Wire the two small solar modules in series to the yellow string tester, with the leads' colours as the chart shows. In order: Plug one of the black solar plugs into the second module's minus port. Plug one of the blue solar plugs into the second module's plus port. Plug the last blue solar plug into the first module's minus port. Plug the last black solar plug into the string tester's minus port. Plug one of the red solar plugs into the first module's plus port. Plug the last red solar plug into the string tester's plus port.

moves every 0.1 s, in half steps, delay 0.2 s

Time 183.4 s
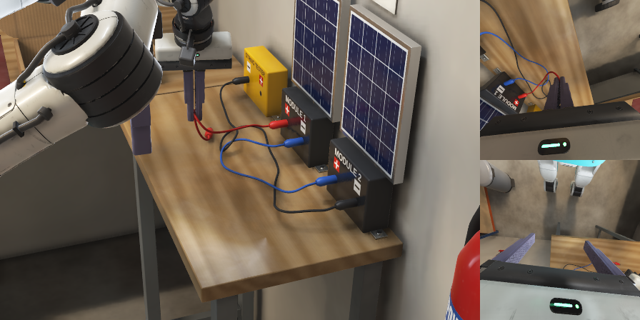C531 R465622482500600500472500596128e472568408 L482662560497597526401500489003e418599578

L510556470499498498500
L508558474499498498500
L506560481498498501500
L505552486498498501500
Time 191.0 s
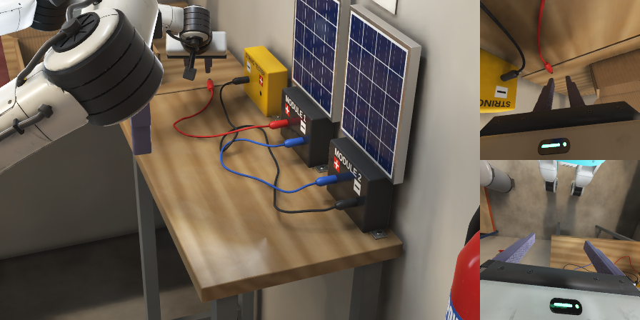C531 R466623482500600500472500596128e472567408 L477679661498567574400500497030e413613582

hold
hold
hold
hold
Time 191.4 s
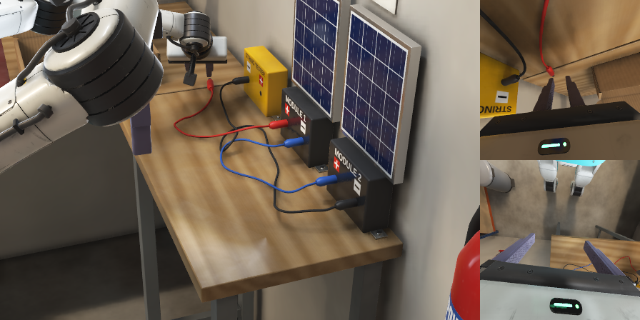C531 R465622482500600500472500596128e472567408 L478680661499567574400500498030e413613582

hold
hold
hold
hold
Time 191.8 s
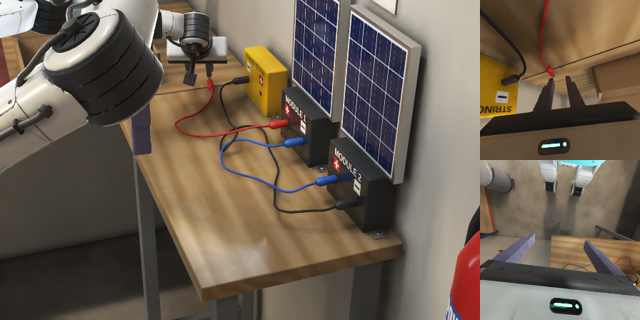C531 R465623482500600500472500596128e472567408 L478680661499567574400500498030e413613582

hold
hold
hold
hold
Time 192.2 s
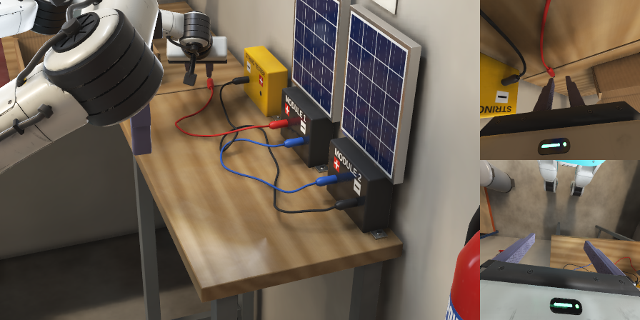C531 R465623482500600500472500596128e472567408 L478680661499567574400500498030e413613582

hold
L516496515501504502500
L532496529503510500500
L528518521503512500500
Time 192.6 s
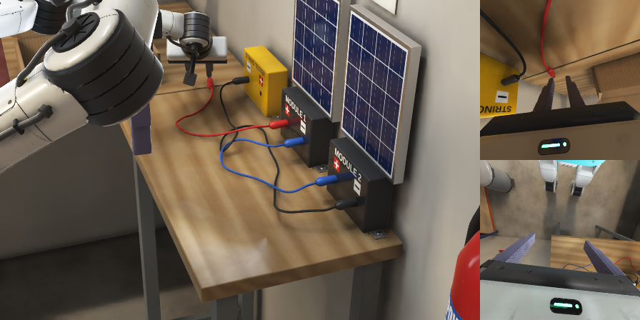C531 R465622482500600500472500596128e472567408 L478680661499567574400500498030e415614580

L516540511503510500500
L506542505
L501530502
L500516500
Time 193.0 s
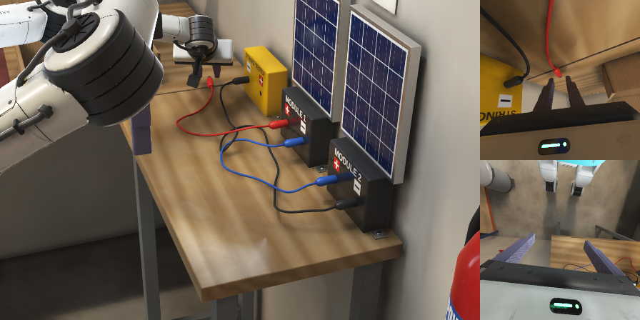C531 R465623482500600500472500596128e472567408 L483684665504566575400500505030e419618576

hold
hold
L500500500500500500470
hold
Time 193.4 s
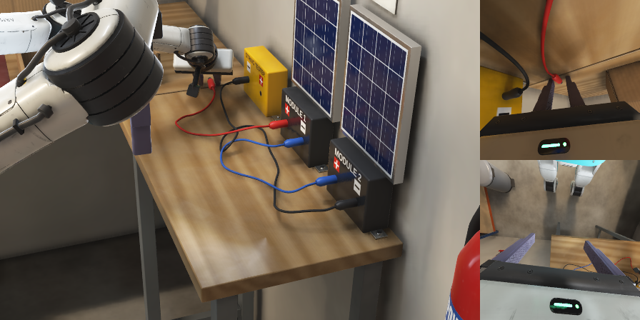C531 R465622482500600500472500596128e472567408 L483688666504566575400500506030e421622574

hold
hold
hold
hold
hold
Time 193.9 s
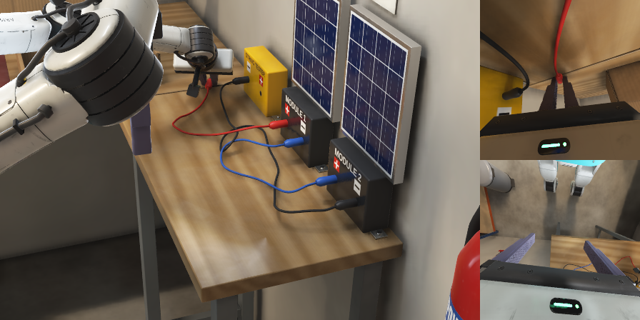C531 R465623482500600500472500596128e472567408 L483688666504566575400500506015e421622574

hold
L500500500500500500510
L500500500500500500507
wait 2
L500500493
L500500483
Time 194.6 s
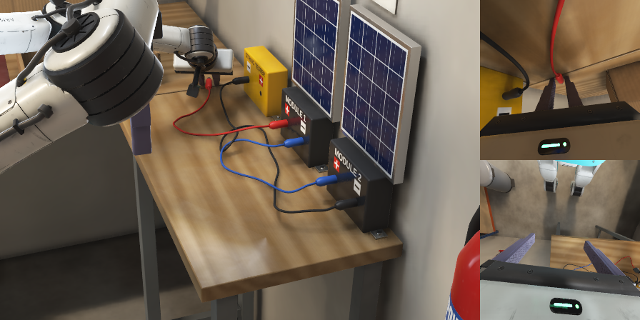C531 R465623482500600500472500596128e472567408 L483688666504566575400500506025e421622574

L498500481500500500478
L497500490
hold
hold
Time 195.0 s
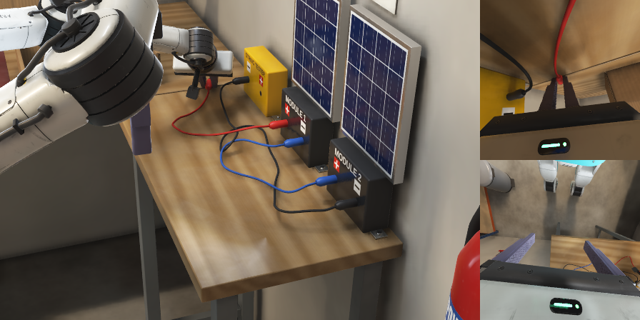C531 R465622482500600500472500596128e472567408 L483688663504565576400500506016e418619577

hold
hold
L493478498500502500500
L484454492498506501500
L481436482490520503500
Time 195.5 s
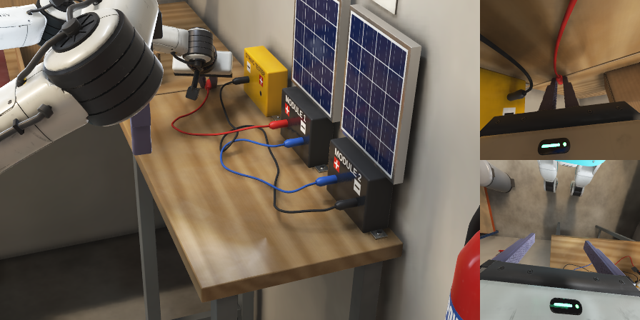C531 R465623482500600500472500596128e472567408 L483688662504566575400500506016e418619577

L482430469484536505500
L491438452485546506500
L506456435486554505500
L522476426488558501500
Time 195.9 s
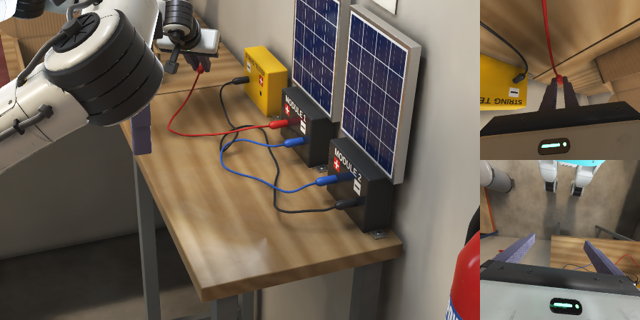C531 R465623482500600500472500596128e472567408 L479674657516571569403498524016e402608588

L529490426492558499500
L532498426498558497500
L533500425500558493500
L541510429504558489500
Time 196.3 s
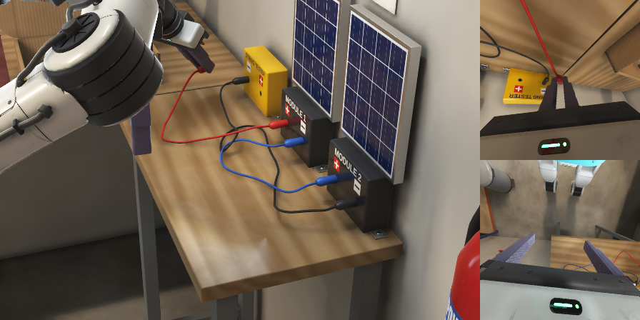C531 R465623482500600500472500596128e472567408 L484669640544575549425500566016e382605593

L552518436508556487500
Re498500501 L558530454509548488500e512506499
L557536480509536488500e533508498
L548532497506520491500e539508496
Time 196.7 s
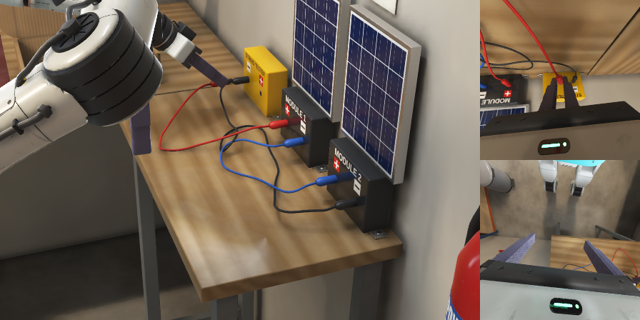C531 R465622482500600500472500596128e472567408 L495673626566568530458501591016e379606594

L532524506e535508494
L519514506
L508508504
L504502502
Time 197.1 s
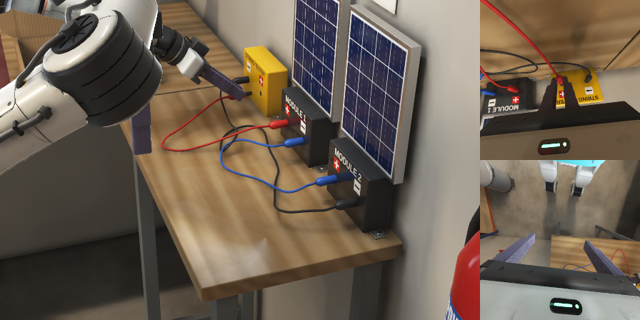C531 R465622482500600500472500596128e472567408 L503679627572565526466500594016e386608593

hold
hold
L510500503
L520500507
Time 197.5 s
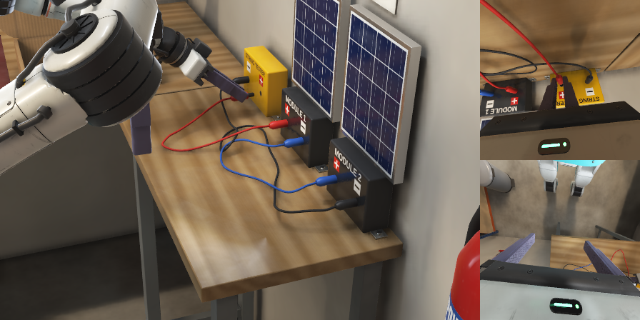C531 R465623482500600500472500596128e472567408 L503679627571565526466500594016e387608593

L522500506501500502500
L518500507
L515498506
L515500506
